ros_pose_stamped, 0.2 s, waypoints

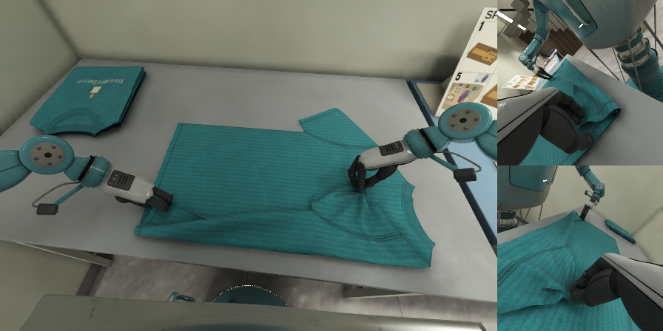R 427 -267 32, -18 2 -98, 17 99 -1, 0, tips 14 41 125, 21 46 124, 5 51 126. L 351 247 17, 6 -7 -100, 7 100 -7, 31, tips 15 -25 124, 21 -73 124, 4 -69 125. Base. Head 3 56. Camera 162 4 494, 56 3 -83, 5 -100 0
right_pose: {position: {x: 0.4270, y: -0.2668, z: 0.0323}, orientation: {x: -0.084, y: -0.993, z: -0.004, w: 0.089}}
right_gripper: {position: 0.0000}
right_thumb: {thumb_x: 0.0139, thumb_y: 0.0405, thumb_z: 0.1249}
right_index: {index_x: 0.0212, index_y: 0.0465, index_z: 0.1244}
right_middle: {middle_x: 0.0048, middle_y: 0.0505, middle_z: 0.1264}
left_pose: {position: {x: 0.3510, y: 0.2466, z: 0.0171}, orientation: {x: 0.032, y: 0.998, z: -0.036, w: 0.033}}
left_gripper: {position: 0.0306}
left_thumb: {thumb_x: 0.0152, thumb_y: -0.0253, thumb_z: 0.1239}
left_index: {index_x: 0.0213, index_y: -0.0732, index_z: 0.1241}
left_middle: {middle_x: 0.0044, middle_y: -0.0687, middle_z: 0.1253}
base: {forward: 0.0000, left: 0.0000, turn_left: 0.000}
head: {pan: 0.055, tilt: 0.978}

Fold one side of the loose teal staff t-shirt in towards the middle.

right_pose: {position: {x: 0.4271, y: -0.2669, z: 0.0325}, orientation: {x: -0.084, y: -0.993, z: -0.004, w: 0.088}}
right_thumb: {thumb_x: 0.0198, thumb_y: 0.0781, thumb_z: 0.1049}
right_index: {index_x: 0.0176, index_y: 0.0247, index_z: 0.1118}
right_middle: {middle_x: 0.0050, middle_y: 0.0357, middle_z: 0.1180}
left_pose: {position: {x: 0.3509, y: 0.2486, z: 0.0171}, orientation: {x: 0.032, y: 0.998, z: -0.036, w: 0.033}}
left_gripper: {position: 0.0289}
left_thumb: {thumb_x: 0.0157, thumb_y: -0.0303, thumb_z: 0.1234}
left_index: {index_x: 0.0212, index_y: -0.0746, index_z: 0.1239}
left_middle: {middle_x: 0.0044, middle_y: -0.0677, middle_z: 0.1248}
base: {forward: 0.0002, left: -0.0001, turn_left: 0.001}
head: {pan: 0.057, tilt: 0.977}
